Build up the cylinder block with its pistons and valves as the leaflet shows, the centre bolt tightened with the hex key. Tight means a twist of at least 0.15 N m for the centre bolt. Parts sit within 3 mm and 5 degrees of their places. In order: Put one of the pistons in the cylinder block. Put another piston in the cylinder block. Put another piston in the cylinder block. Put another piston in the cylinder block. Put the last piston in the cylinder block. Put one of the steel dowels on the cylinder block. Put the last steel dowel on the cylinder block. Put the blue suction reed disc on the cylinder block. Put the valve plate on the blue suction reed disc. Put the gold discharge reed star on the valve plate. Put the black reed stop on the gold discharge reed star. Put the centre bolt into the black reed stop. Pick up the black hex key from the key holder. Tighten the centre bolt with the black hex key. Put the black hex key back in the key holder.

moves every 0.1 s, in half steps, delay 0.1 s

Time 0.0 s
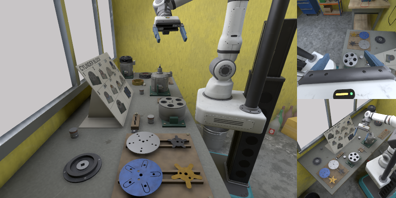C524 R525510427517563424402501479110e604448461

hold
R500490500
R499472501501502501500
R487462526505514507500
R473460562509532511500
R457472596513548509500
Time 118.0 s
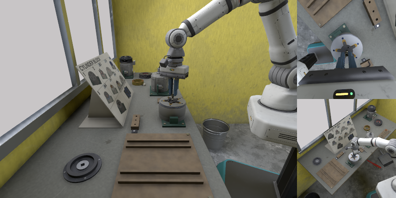C524 R526566410500600500414500551011e608465420

R500508500
R500508500
R500508500
R500508500
R500508500
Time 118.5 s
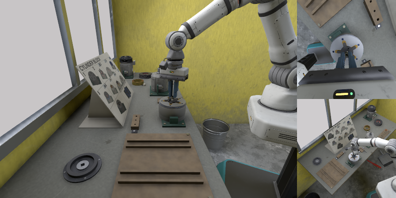C524 R526568410500600500414500551011e606465420

R500508500
R501506499
R503506500
hold
R500500500
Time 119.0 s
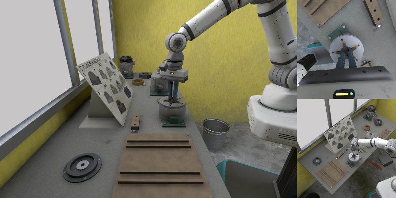C524 R525569410500600500414500551011e606465420

hold
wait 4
R503500500500500500507
hold
hold
hold
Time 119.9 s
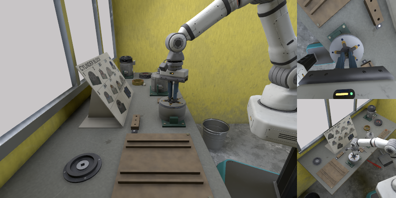C524 R526569410500600500414500551017e606465420

R500494500
R500480500
R500468506497504500500
R508464524490512502500
R515474549479524502500
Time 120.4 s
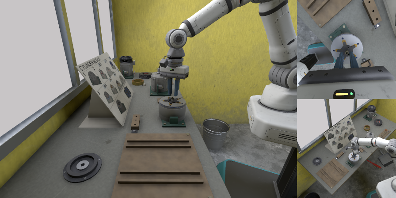C524 R526564411499600497416501554018e609464421

R525492577463542505500
R530514595451556504495
R531528603445568507500
R528534603447574508500
R526540602451578510500
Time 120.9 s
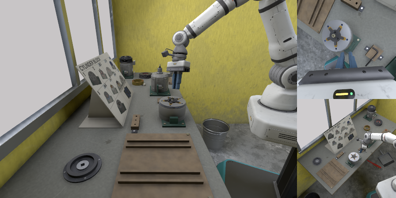C524 R532567432486592464445523580013e615460435

R524546602458580511500
R522554601466576507500
R519556590476564503500
R507554561484544499500
R496546529493524499500
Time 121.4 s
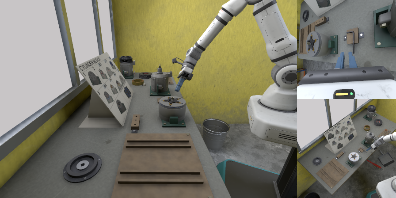C524 R538579456454577456497548588013e617462451

R489536503499510499500
R487526491
R491514492500500500500
R496504496
hold
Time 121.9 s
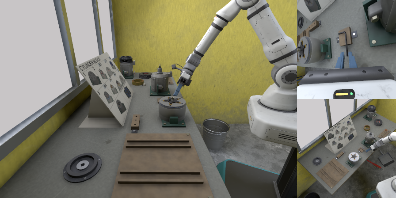C524 R536587457451577458504550587013e612466455

hold
R497504497
R494508495
R490516491
R487520488
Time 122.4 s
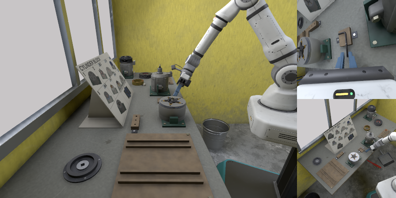C524 R535588456451577458504550586013e610467455

R488518489
R490512493
R494506497
hold
hold
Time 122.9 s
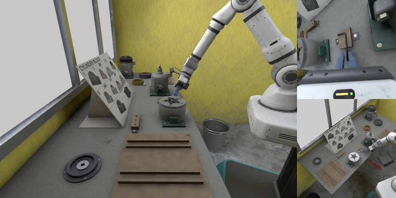C524 R532591455451577458504550587013e607469455

R500498500500500500487
R500500500
hold
hold
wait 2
R501482499
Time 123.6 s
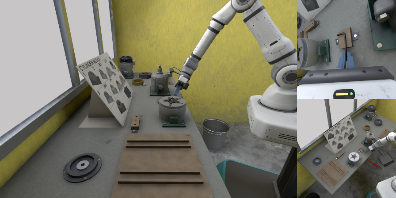C524 R532591455451577458504550586005e607469455

R500462497502496504500
R492440488512474519500
R486430477523450537500
R480430468531432552500
R480436463534426558500
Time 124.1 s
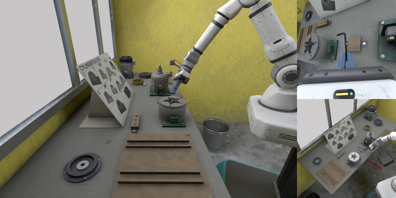C524 R530577450448572453468534588005e614464451

R478444461536424562500
R478450461537424563500
R480452463537426566500
R478452461537428569500
R478454459538430572500
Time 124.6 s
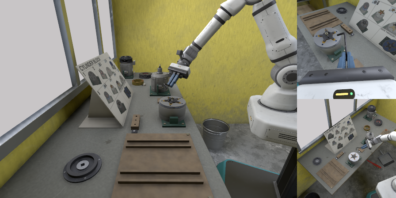C524 R525564441446559440417474549005e615463448

R477456457536432573500
R475458453535434575500
R475464450535436575500
R475480447529444567500
R476498452521454551500
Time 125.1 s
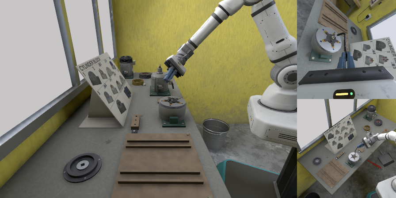C524 R518555429450547427442420488005e611464446

R484518470511472529500
R494530489505488512500
R503524500
hold
R500502500
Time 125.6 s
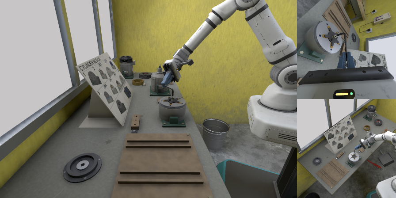C524 R516560425454544423456413477005e606468447

R500500500
hold
hold
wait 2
R499502501
R499504504501498501500
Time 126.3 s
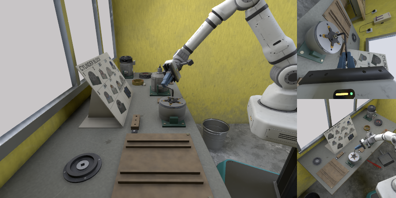C524 R516560425453544423455414477005e606468447

R499506504503496503500
R500506503
hold
R500502500
hold
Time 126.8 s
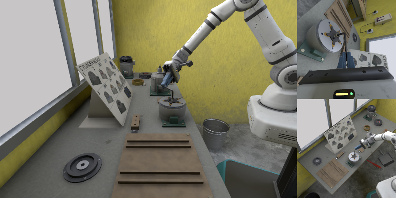C524 R516561425454545423457413475005e605469448

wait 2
R503500500
hold
R501500501
hold
R499500501
R500502500
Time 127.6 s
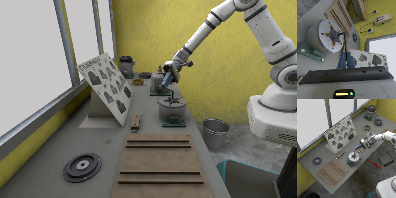C524 R516561425454545423457413475005e605469448

R500506500500500500500
hold
R500502500
R500500500
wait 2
R500500500500500500510
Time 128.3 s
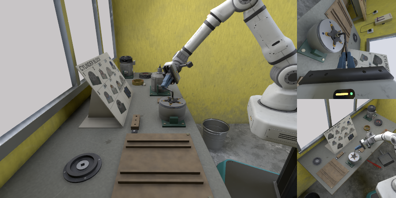C524 R516562425454545423457413475005e604470448

R500500500500500500508
hold
hold
R505494507
R511488518
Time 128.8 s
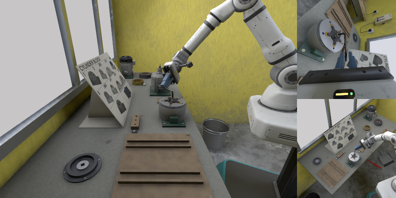C524 R516562425454545423457413475013e604470448

R515480519506494503500
R513472509517482508500
R509466490535464512500
R506464473550446516500
R504470466563436517487
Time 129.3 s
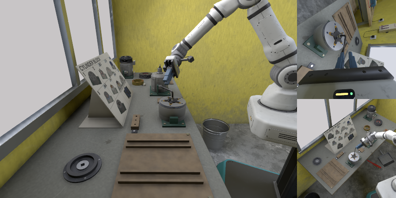C524 R519555426468558425472419449013e609466445

R501478466569432516500
R498488466570432515500
R498498466570432512500
R497508465571432511500
R497520465571432508500
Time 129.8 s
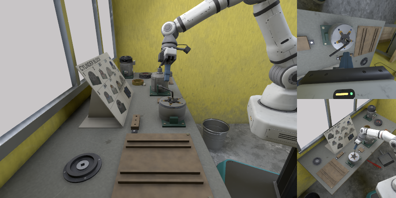C524 R519552418493590457519459411000e609464434

R496534469563440505500
R498546479551452500500
R498548490534468498500
R498542496517484499500
R500532500
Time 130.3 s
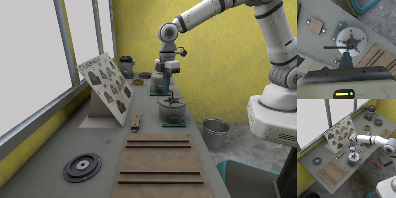C524 R518563412500600500558500418000e603468420

hold
R501504501
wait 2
R500500500
hold
R503500506
R508500515
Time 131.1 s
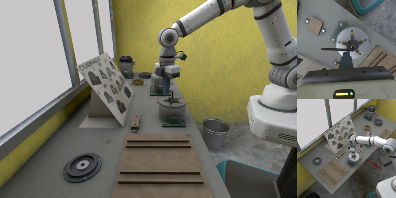C524 R518565412500600500558500418000e602468420

R520500523
R534500528
R549498520
R560498503
R554500476
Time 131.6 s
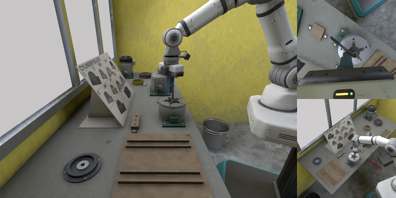C524 R526565417500600500558500418000e610463423

R540500453
R513500441
R484500440
R458502457
R442502480
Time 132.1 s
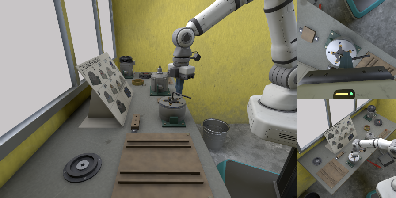C524 R531565406500600500558500418000e612462419

R440500510
R449500535
R473500554
R502500561
R531498552
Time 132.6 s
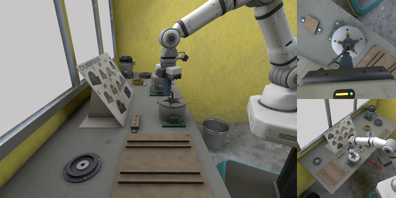C524 R519566409500600500558500418000e603468419

R553498534
R561500507
R557500479
R539500454
R514500440
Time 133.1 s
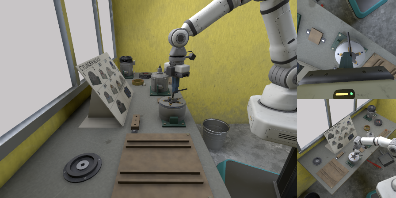C524 R530566415500600500558500418000e611462422

R486500441
R458502454
R442500480
R439500507
R452500535
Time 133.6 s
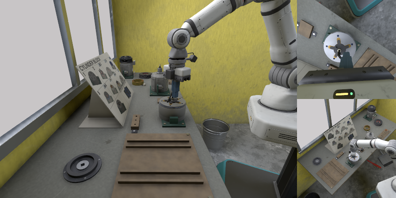C524 R525566403500600500558500418000e607465417

R472500555
R500500559
R530500554
R551500533
R561500507
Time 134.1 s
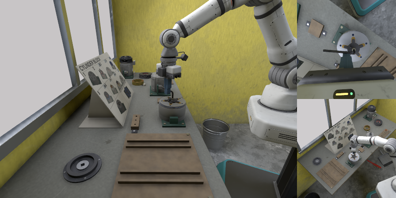C524 R521566415500600500558500418000e605466422

R556500480
R540498455
R515500441
R486500438
R461502454
